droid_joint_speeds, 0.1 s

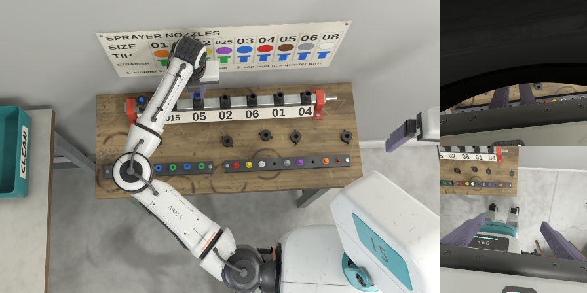R joints 152 22 -95 80 -34 115 -112, 300 -100 494, 0 0 -100, 0 -100 0, 128. L joints 100 56 -95 80 95 -94 30, 516 386 145, 0 0 -100, 11 -99 0, 18. Torso joints 386. Base. Camera 46 279 1399, 25 2 -97, 6 -100 -1

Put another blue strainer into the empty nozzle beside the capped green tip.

[0.00, 0.00, 0.00, 0.01, 0.00, -0.01, 0.00, 0.00, -0.05, 0.02, -0.18, 0.04, 0.01, 0.23, 0.01, 0.88, 0.003, 0.000, 0.000, 0.00]
